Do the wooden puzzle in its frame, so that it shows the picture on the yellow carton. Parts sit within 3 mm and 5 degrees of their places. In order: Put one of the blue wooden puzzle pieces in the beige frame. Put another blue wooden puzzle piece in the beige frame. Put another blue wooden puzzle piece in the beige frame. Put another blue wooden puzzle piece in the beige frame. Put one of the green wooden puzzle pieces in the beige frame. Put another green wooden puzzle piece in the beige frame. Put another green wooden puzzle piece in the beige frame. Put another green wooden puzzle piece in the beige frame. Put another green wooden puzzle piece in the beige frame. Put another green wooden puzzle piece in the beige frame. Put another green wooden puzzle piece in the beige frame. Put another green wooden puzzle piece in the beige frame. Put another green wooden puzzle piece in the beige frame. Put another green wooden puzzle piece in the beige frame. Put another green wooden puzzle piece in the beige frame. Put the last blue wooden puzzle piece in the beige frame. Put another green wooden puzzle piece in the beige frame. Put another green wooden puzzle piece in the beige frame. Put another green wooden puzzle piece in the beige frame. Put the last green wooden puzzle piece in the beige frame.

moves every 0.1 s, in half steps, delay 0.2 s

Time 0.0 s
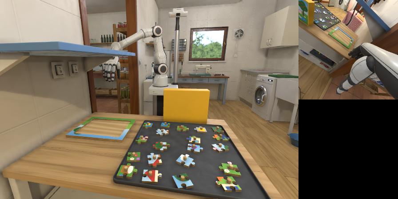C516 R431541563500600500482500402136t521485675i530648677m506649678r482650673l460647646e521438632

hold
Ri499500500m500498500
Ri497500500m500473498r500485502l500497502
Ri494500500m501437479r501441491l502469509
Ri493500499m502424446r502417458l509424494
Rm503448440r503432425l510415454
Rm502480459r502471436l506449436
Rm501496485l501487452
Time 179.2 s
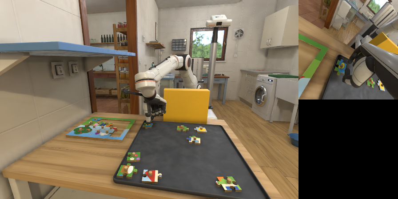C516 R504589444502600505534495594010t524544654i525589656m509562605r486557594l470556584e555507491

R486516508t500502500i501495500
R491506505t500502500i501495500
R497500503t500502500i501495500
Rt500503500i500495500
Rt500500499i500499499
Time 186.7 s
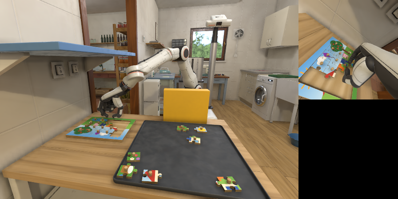C516 R448584444494600501402494520010t525544655i525590656m509561604r486557589l470555583e556492511

R579496426499480499500r500500503
R581496425499480499500
R578496428499482499500r500500501
R581496425499480499500
R579496426499480499500
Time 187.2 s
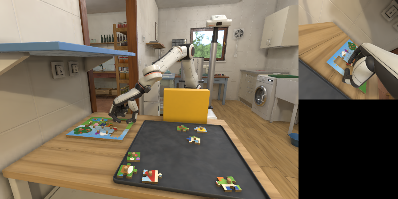C516 R470583424494600500400494502010t525544655i525590656m509562605r486557594l470555585e565490509

R581496425499480499500
R579498426499482499500
R578498428499482499500
R579500426499480499500
R579500426499480499500
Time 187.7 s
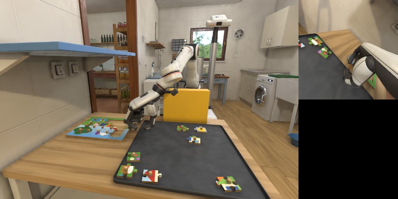C516 R492583403494600499401494484010t525544655i525590656m509562605r486557594l470555585e572491503

R579500426499480499500
R578500428499482499500
R579500426499480499500
R578500428499480499500
R575500428497482500500
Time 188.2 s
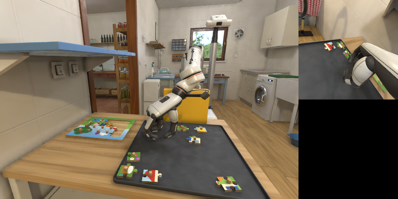C516 R515583382495600499406495467010t525544655i525590656m509562605r486557594l470555585e577494495

R576500426497482500500
R578502428499480499500
R579502426499480499500
R576504426497482497500
R573504429496482498500
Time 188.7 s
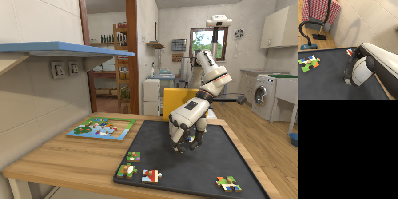C516 R537584362495600498414495450010t525544655i525590656m509562605r486557594l470555585e582502485

R563506439497484500500
R550508454497488500500
R525516474
R509522492499496499500
R499514499
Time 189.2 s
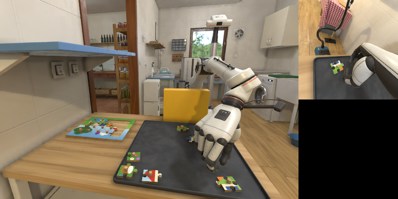C516 R556586345495600498422495437010t525544655i525590656m509562605r486557594l470555585e588514474

hold
R497498503
hold
hold
hold
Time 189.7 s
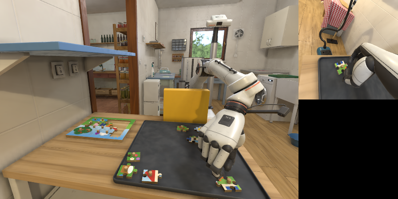C516 R557589343496600497423495436010t525544655i525590656m509562605r486557594l470555585e588515473

hold
hold
hold
hold
R497498503
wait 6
R507512493t500505500i501495500
R515524484
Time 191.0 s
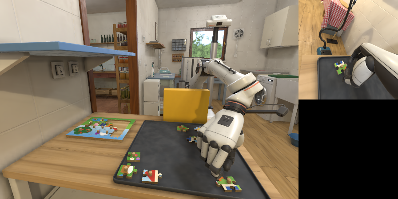C516 R557589343496600497423495436010t525544655i525590656m509562605r486557594l470555585e588515473

R516528482i500495500
R512516489497500500500t499502500i500495500
R507506496t499502500i500495500
Rt500503500i501495500
Rt500504500i501495500
